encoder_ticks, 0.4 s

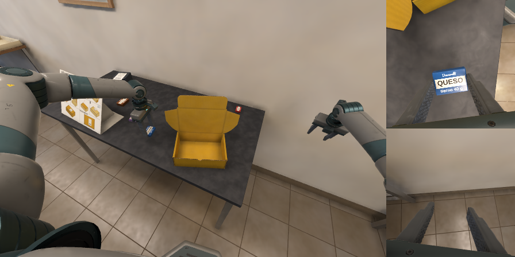R joints 63 36 -56 51 48 -68 36, 841 -494 87, 38 -17 -91, -41 -91 0, 67. L joints 91 53 -115 88 91 -65 -57, 632 414 91, 1 0 -100, -100 4 -1, 64. Torso joints 764. Base. Head 15 46. Camera 135 21 710, 67 18 -72, 26 -97 0
2761,2458,1409,2625,2599,1280,2452,67,3083,2647,738,3051,3080,1308,1403,64,764,0,0,2048,2219,2571

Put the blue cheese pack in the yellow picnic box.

2761,2455,1408,2618,2599,1283,2450,67,3105,2730,732,3329,2979,1272,1984,54,765,0,0,2048,2218,2571
